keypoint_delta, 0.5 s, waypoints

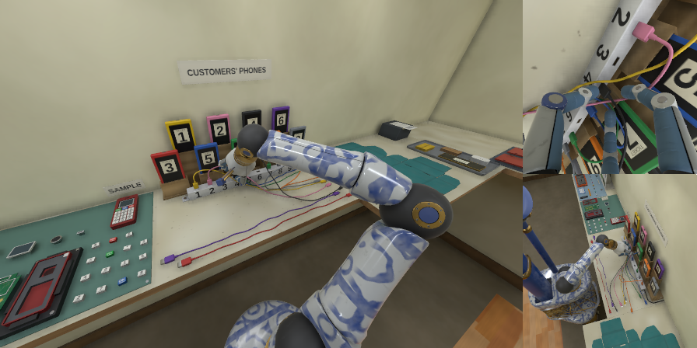R -93 347 518, -30 73 61, -34 -68 65, 38, tips 0 -26 147, 22 13 147, -24 15 147. Base. Head -26 35. Camera 417, 0 57 82, 100 0 0

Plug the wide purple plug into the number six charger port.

R494473455482495496518505502t500500500i500499500m501498500 B500500500
